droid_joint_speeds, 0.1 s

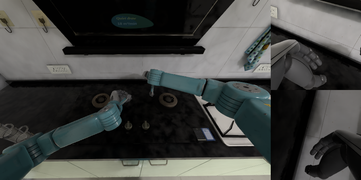R joints 87 18 -91 74 21 -58 16, 717 -117 113, 55 -54 -64, 71 71 1, 26, tips 15 26 124, 24 68 126, 7 67 125. L joints 49 26 -65 118 -10 -84 134, 553 46 111, 58 -58 -57, -71 -71 0, 25, tips 15 -27 124, 24 -66 125, 6 -67 125. Torso joints 257. Base. Head 0 43. Camera 171 1 517, 73 0 -68, 0 -100 0

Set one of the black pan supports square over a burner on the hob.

[0.00, 0.01, 0.00, 0.00, 0.00, 0.01, 0.00, 0.73, 0.000, 0.000, 0.000, 0.000, 0.000, 0.000, 0.000, 0.000, 0.000, 0.00, -0.01, 0.00, -0.01, 0.00, 0.00, 0.00, 0.74, 0.000, 0.000, 0.000, 0.000, 0.000, 0.000, 0.000, 0.000, 0.000, 0.000, -0.015, -0.064, 0.00, 0.00, 0.00]
